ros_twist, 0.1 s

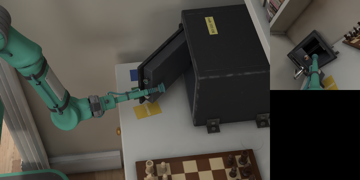R 105 -643 941, 20 -98 0, -85 -18 -50, 40. Camera -790 -515 2021, 64 -3 -77, -10 -99 -5

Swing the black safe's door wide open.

twist: {linear: {x: 0.160, y: 0.141, z: 0.000}, angular: {x: 0.02, y: 0.08, z: 0.40}}
gripper: {position: 0.040}
